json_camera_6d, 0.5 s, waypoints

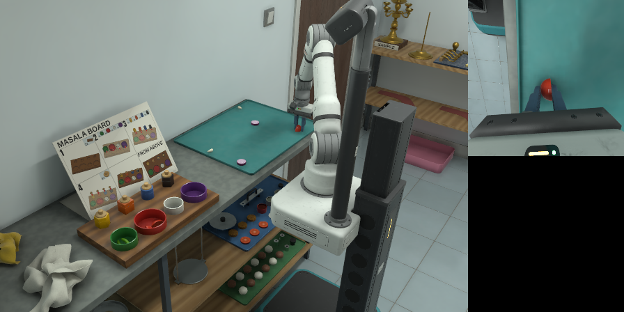R 303 -131 2195, 0 85 52, -88 -25 40, 21. Base. Camera 1043, 1 -86 -52
{"arm": {"position": [0.303, -0.131, 2.195], "rotation": [-0.466, 0.459, -0.756, -0.885, -0.245, 0.397], "gripper": 0.021}, "base": [0.000, 0.000, 0.000]}

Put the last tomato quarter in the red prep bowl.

{"arm": {"position": [0.254, -0.138, 2.133], "rotation": [-0.536, 0.439, -0.721, -0.844, -0.282, 0.456], "gripper": 0.021}, "base": [0.000, 0.000, 0.000]}
